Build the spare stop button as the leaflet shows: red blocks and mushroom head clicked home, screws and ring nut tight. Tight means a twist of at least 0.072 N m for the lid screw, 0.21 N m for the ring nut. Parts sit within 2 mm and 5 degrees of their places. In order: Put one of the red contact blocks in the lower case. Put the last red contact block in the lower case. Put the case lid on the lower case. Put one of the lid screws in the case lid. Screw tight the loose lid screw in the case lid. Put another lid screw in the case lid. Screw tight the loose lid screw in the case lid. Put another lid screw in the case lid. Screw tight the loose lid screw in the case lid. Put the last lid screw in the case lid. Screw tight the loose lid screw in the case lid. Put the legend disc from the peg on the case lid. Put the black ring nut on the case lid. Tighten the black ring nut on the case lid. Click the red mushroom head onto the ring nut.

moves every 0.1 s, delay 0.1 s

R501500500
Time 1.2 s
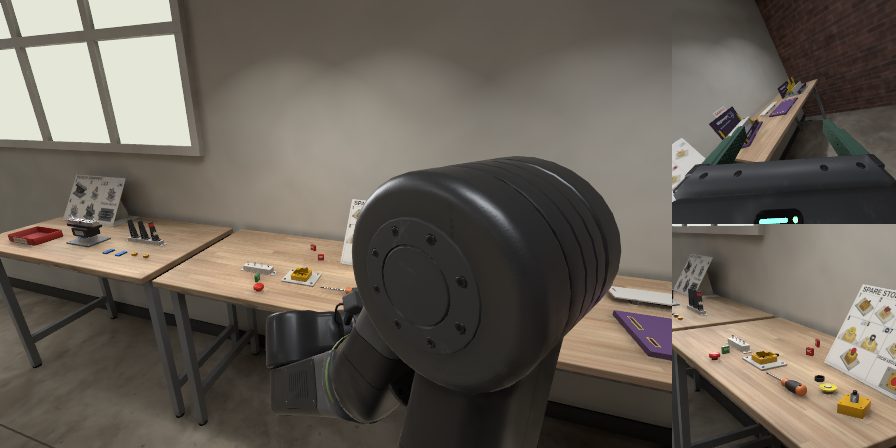C519 R542582359597507524520534408110e521517289

B501501500
B505505500
R500500500 B511511499
B517516499
B522520499
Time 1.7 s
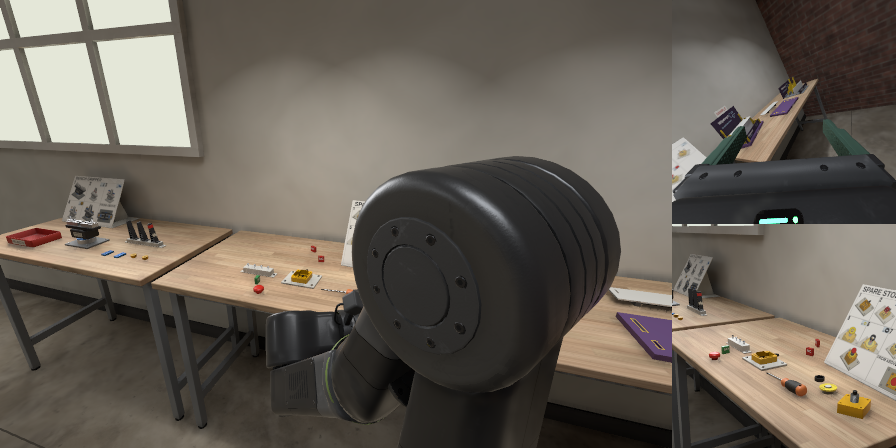C519 R542582359597507524520534408110e522517288

B527525498
B531529497
B535533497
B539537498
B542540498
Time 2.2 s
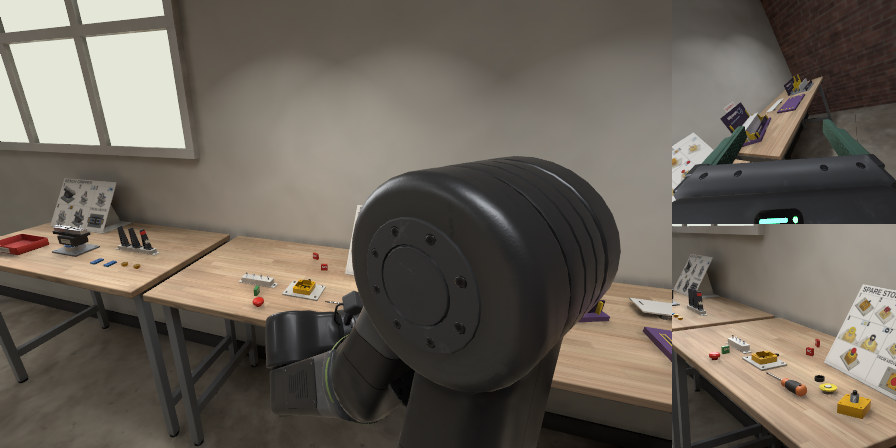C519 R542582359597507524520534408110e522517287

B545542497
B547544496
B549546496
B550548497
B551548497
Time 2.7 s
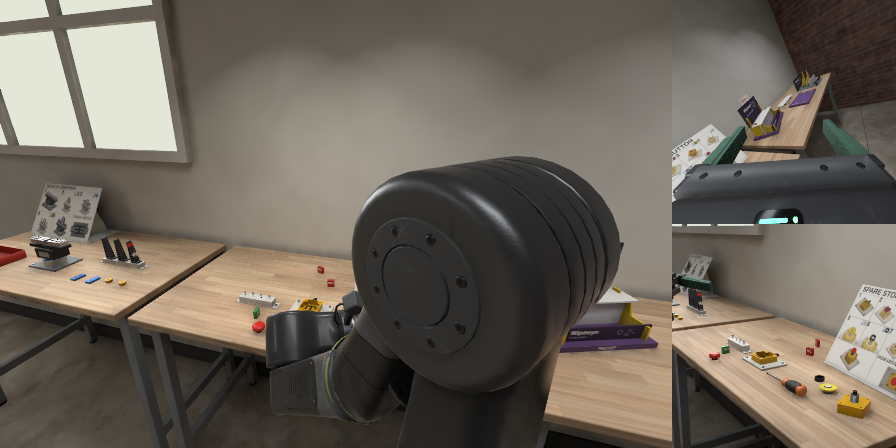C519 R542582359597507524520534408110e523517286

B551548496
B550547496
B549546497
B547544497
B545542497
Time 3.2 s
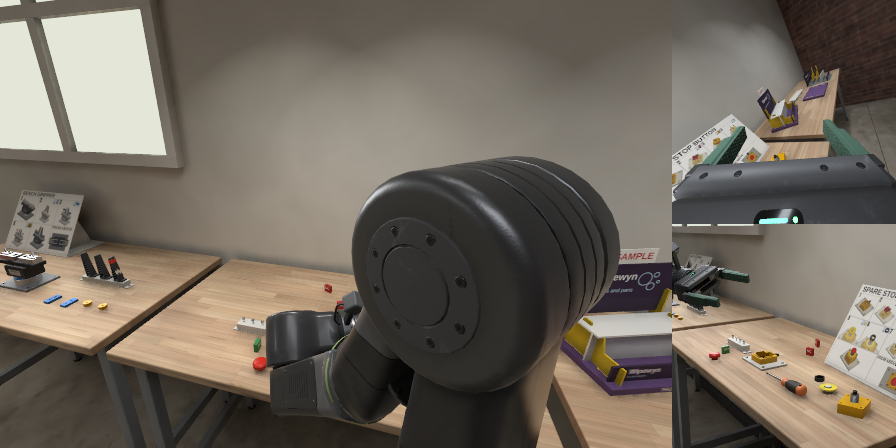C519 R542582359597507524520534408110e523517286

B542540497
B538537497
B534533498
B531529498
B526524498
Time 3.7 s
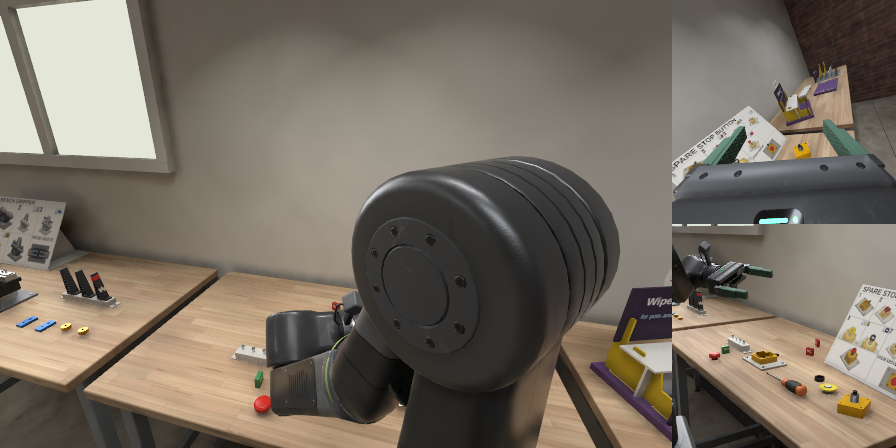C519 R542582359597507524520534408110e522517289

B521520498
B516515499
B511510499
B505505500
hold
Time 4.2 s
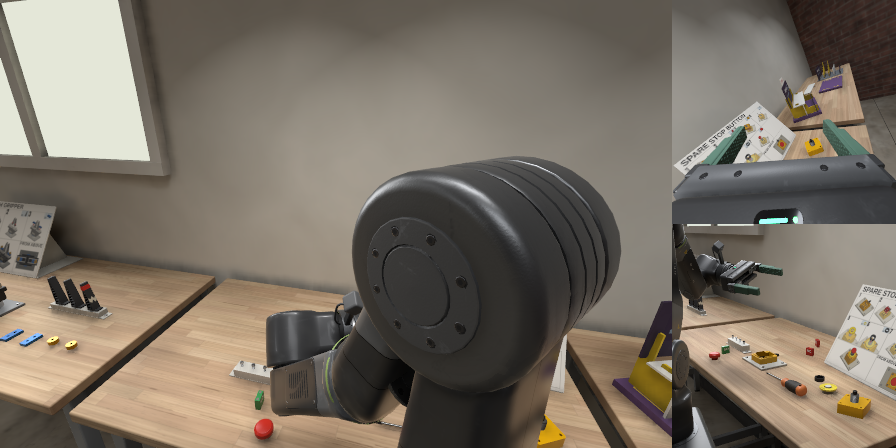C519 R542582359597507524520534408110e522517289

hold
hold
hold
R498505508501500504497
R496511518502499509500
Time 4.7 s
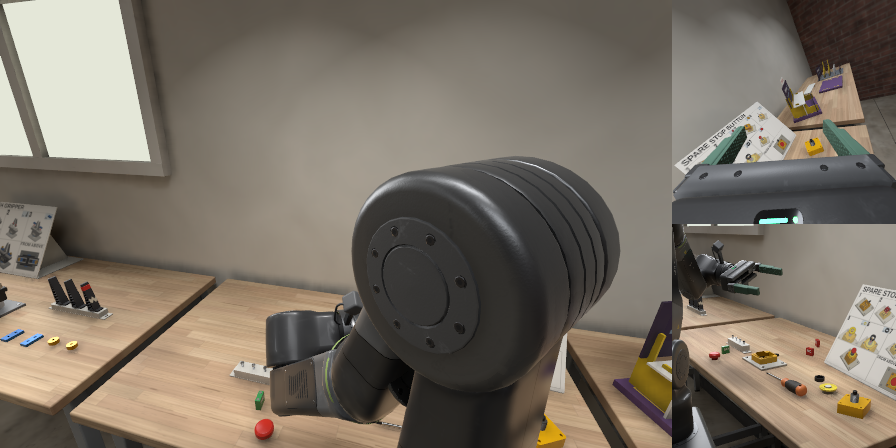C519 R542582360597508524520534408110e521517289

R493517529502499515490
R489522537503499520483
R487525541504500522500
R487525543504500523492
R486526544503500523500
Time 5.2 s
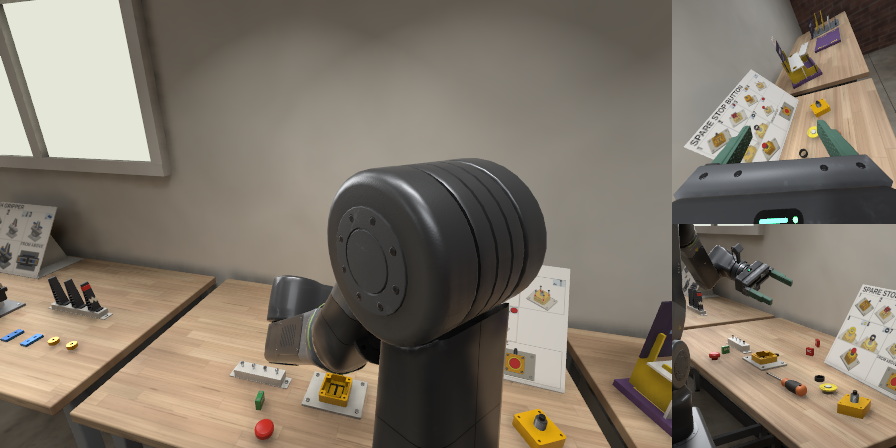C519 R536593378589538525506544410086e517518297

R486526544503500524493
R485525545504500524500
R485525544504501524493
R484525544503502524500
R484524544502502524492
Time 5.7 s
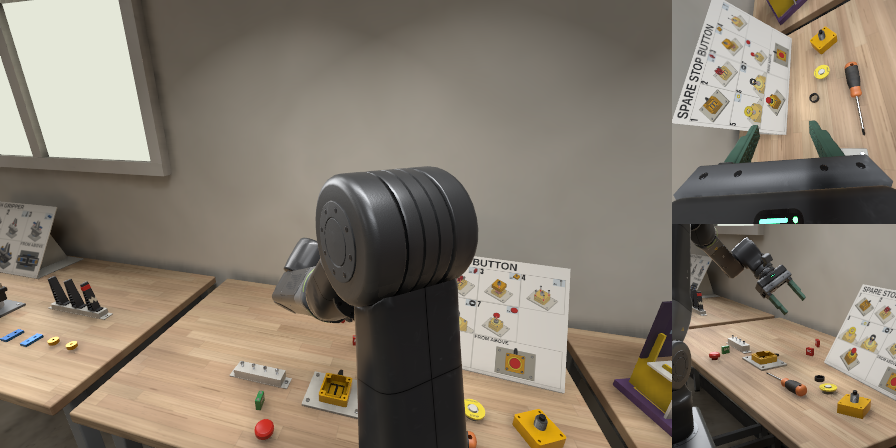C519 R527608403565572526484546413071e514522310

R484524543502502524500
R484523543502502524493
R483522543501503524500
R483522543501503524492
R483522543501503524500
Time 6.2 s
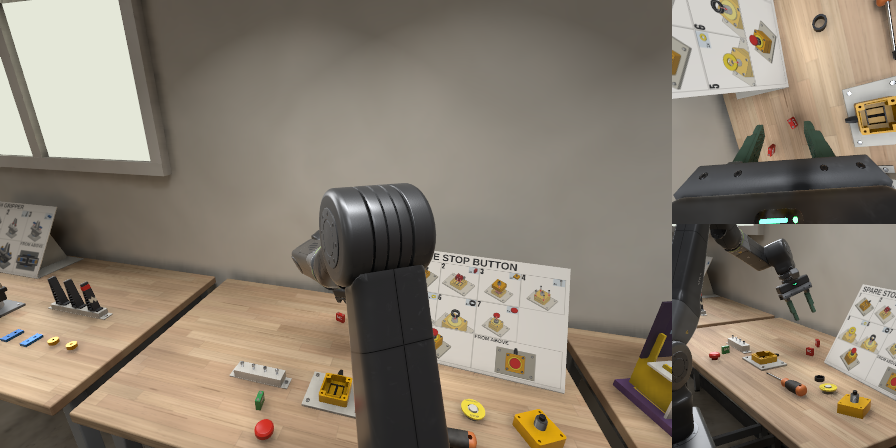C519 R517621427528593524460534415049e512529328

R483522543500504524493
R483521543499504524500
R483521542499503523494
R484521539499503522500
R485522534499503520500
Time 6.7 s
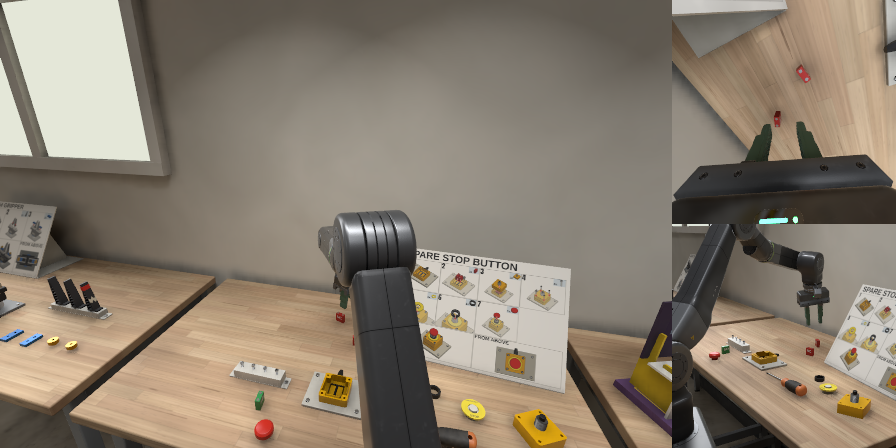C519 R506635453484596521443508419035e515546353

R489522523499502513500
R494520510500501506500
R497511502500500502500
hold
hold
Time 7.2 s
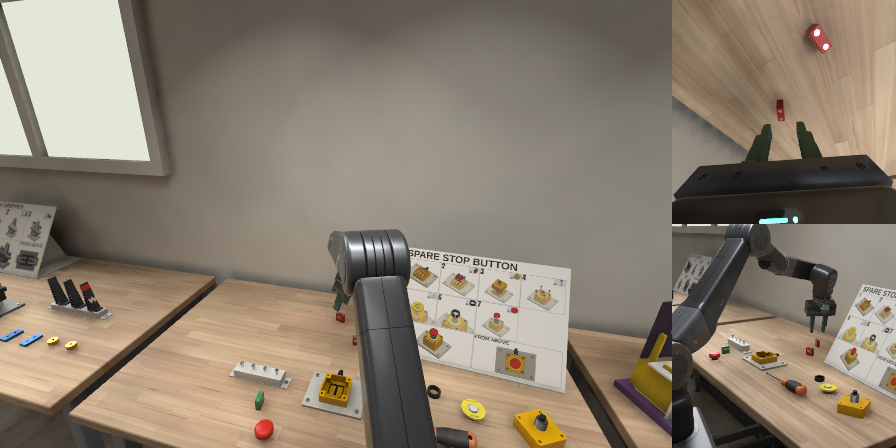C519 R503643460473594520441500420035e516554361

hold
hold
hold
R501498497
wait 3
R501506501
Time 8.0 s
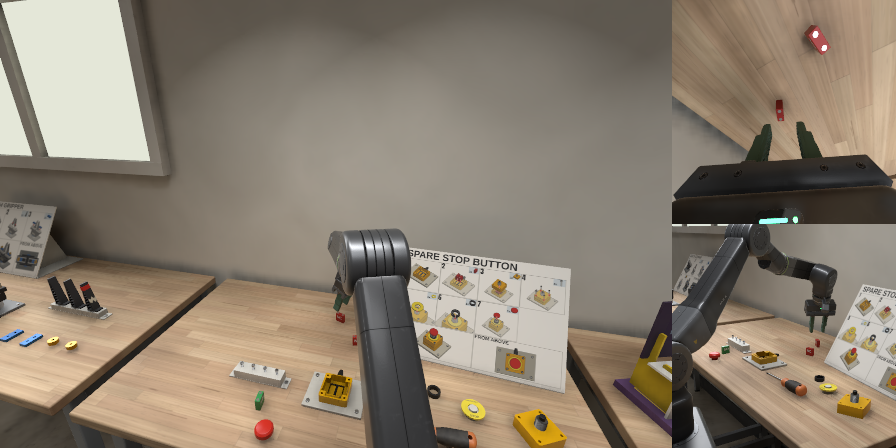C519 R503643460473594520441500420035e516554361

R501513502500500500496
R501517502
R501517502501500500489
R500516501
R499513500
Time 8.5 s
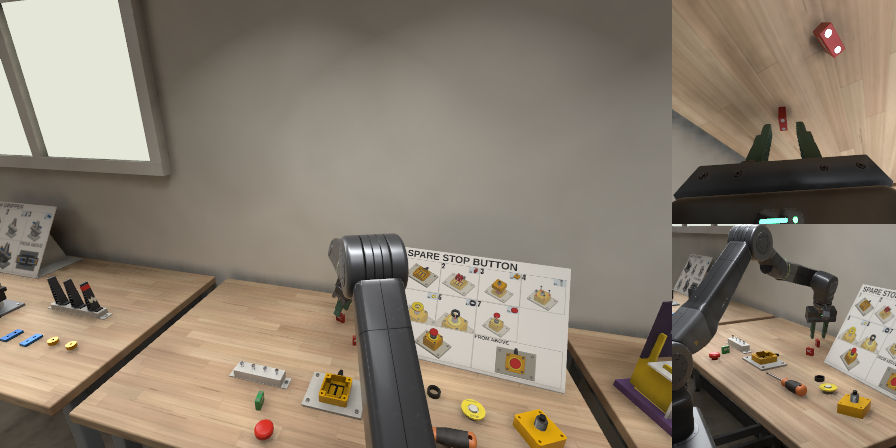C519 R503650461473594520441500419025e516557364

R499507500
hold
hold
R500498498500500500476
hold
R501499499
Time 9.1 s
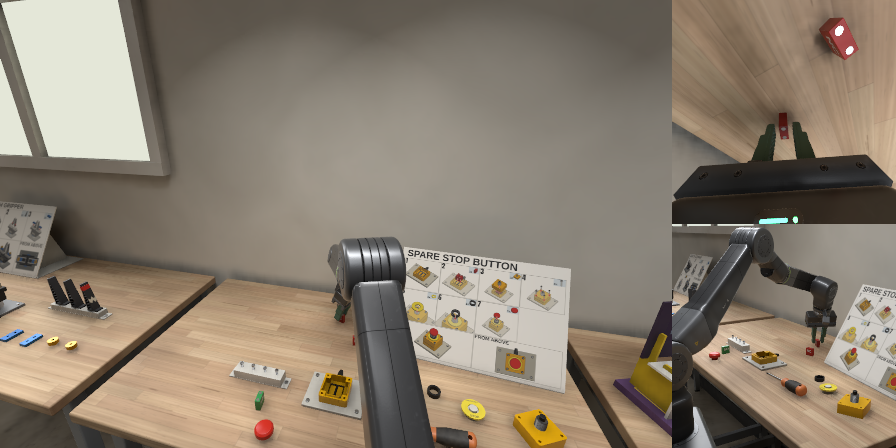C519 R503654462473594520441500420024e515559365

hold
hold
hold
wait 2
R500489499
R500479497500501500500
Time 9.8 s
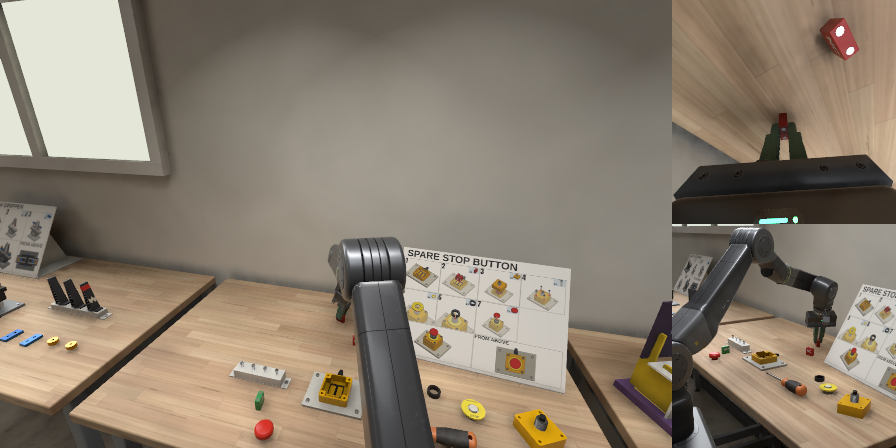C519 R503654462473594520441500420011e515559365

R499472485500506500500
R498473472499513499500
R497480458499520498500
R496491448499525498500
R496496444500527498500
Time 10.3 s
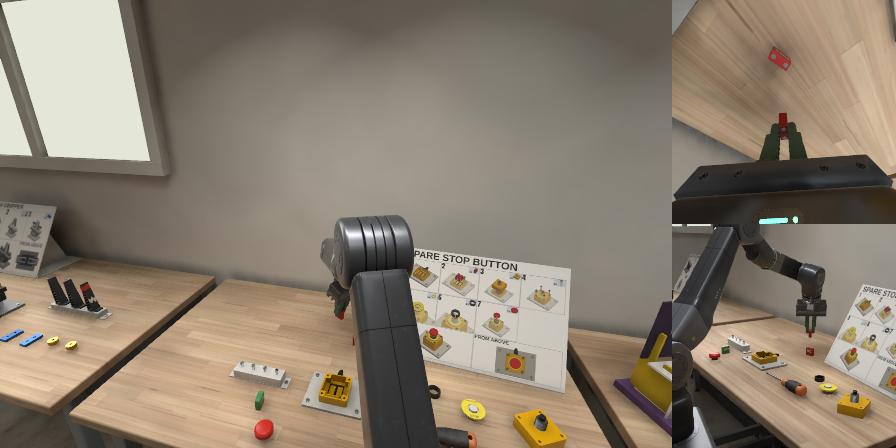C519 R502642448480595525423501436011e514546352

R496496444500527498500
R496496444501527499500
R496496443502528500500
R496496443504528501500
R496496444505527501500
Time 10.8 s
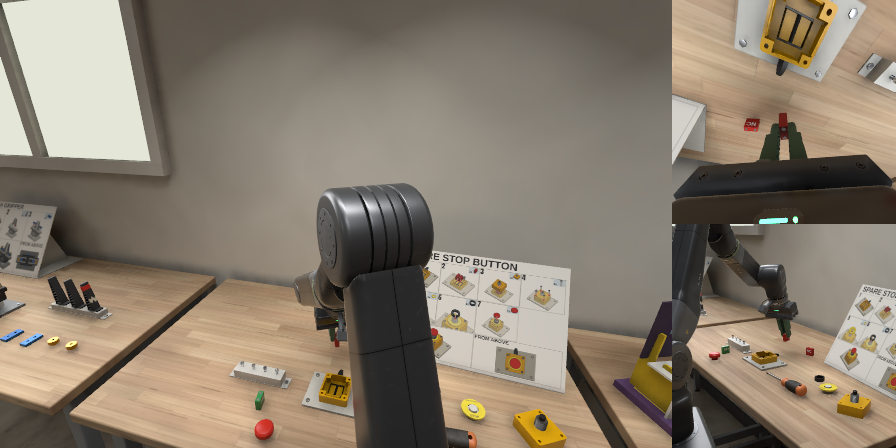C519 R500640414499593536401503489011e511527322

R497497447505525501500
R497500453505523502500
R498508469503516502500
R499514485501508501500
R500511495
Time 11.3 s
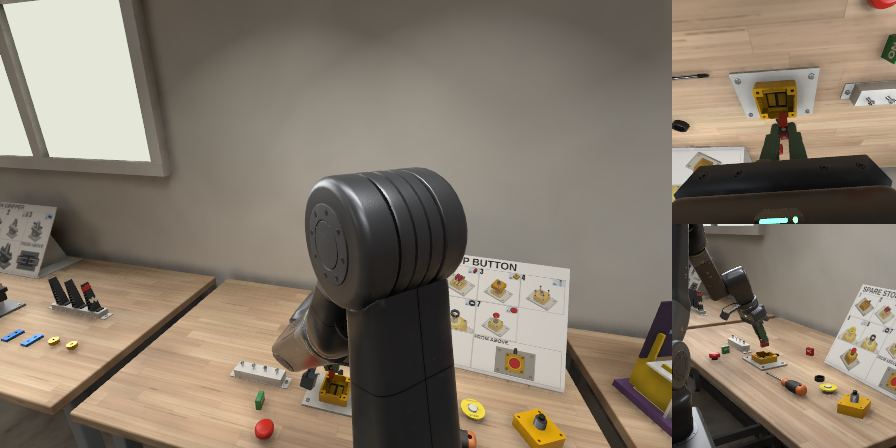C519 R499642394510591540403501523011e511522310

hold
hold
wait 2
R501500500
R502500501
hold
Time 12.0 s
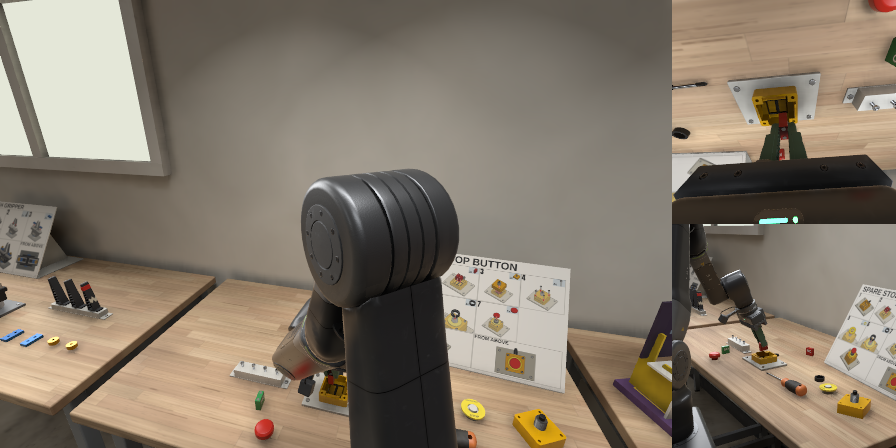C519 R499644393511591540403501524011e511523311

hold
hold
R500506498
R500512496
R500513497501499501500
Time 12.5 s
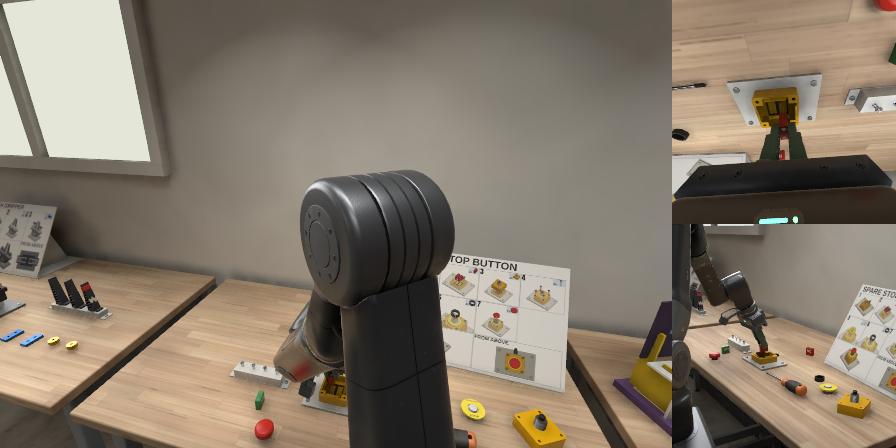C519 R499646393511591540403501524011e510523312

R501511498
R501508499500500500500
R501505499
R501502498499500500500
R501500497498500501500
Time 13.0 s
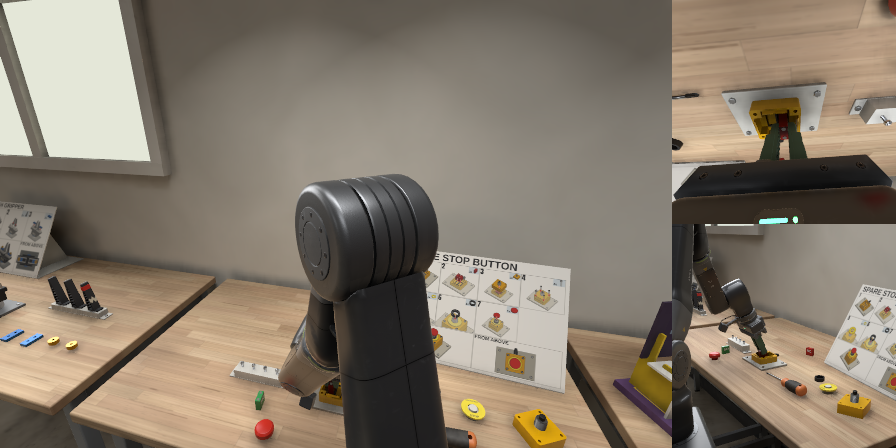C519 R499650392510591540403501523011e508524316

R501500499497500501500
R501501499496500501500
R501503500496500501500
R501504500496500501500
R501507500
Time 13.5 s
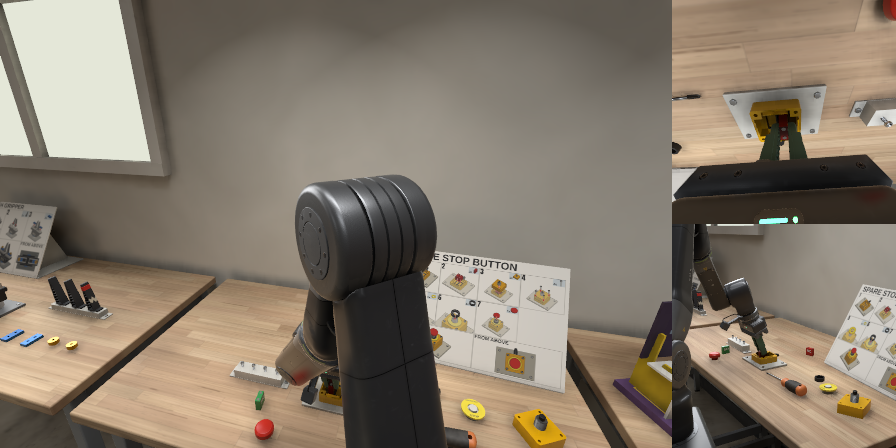C519 R499651393508593535403500523011e508525317

R501509500
R501509500
hold
R501506500
R501503500
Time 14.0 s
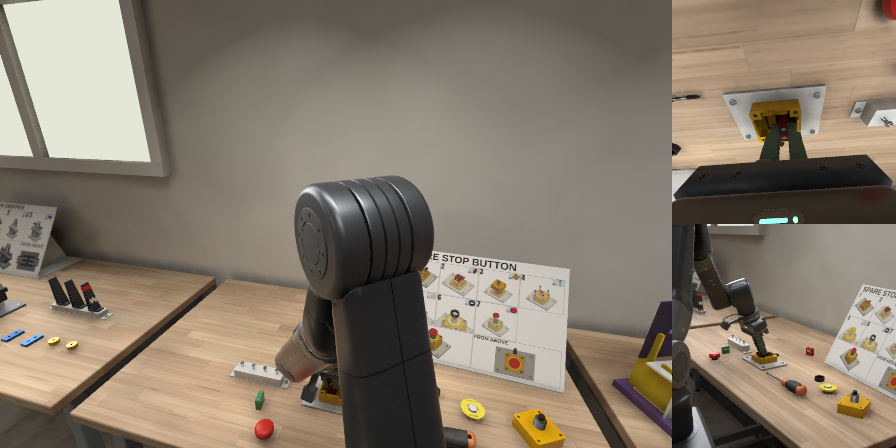C519 R498651393508594534403500523011e508525318

R501500500
R501498500
R501497500
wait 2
R501497500500500500510
R501497500500500500506
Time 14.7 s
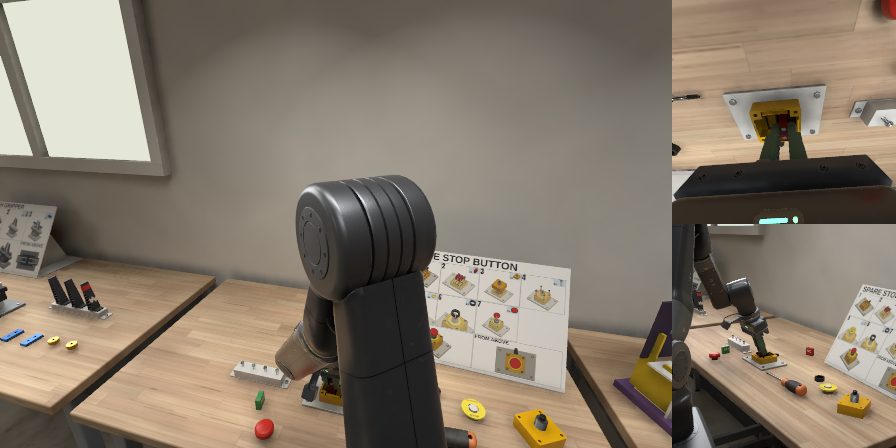C519 R499651393508594533403500523011e508525317

hold
hold
hold
hold
hold
